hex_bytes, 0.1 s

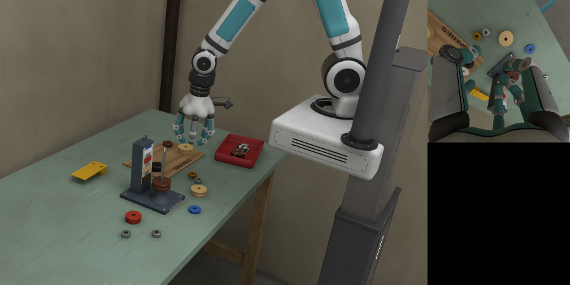R 4 600 1350, -5 100 4, -60 0 -80, 48, tips 0 -61 147, 25 -9 146, 4 6 146, -16 22 146, -58 -19 147. Camera 789, 5 41 91, 99 -12 0

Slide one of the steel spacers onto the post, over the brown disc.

7DB7538D880782F97BB2B800800800800800800800800800800800800800800800
